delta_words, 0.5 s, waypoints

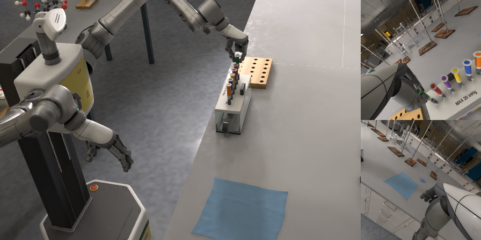R -290 880 973, 0 100 0, 96 0 -29, 104, tips 9 -10 133, 25 112 135, 7 113 135, -11 113 131. L 143 970 1624, 0 100 0, -96 0 29, 1, tips 17 -38 133, 17 -62 135, 7 -48 68, -11 -46 60. Base. Camera 1184, -6 61 79, 100 9 0

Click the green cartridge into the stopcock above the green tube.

R right 0 L right 1 down 12 near 2 close 1t505465483i507535481m500500500r500501500 B500500500
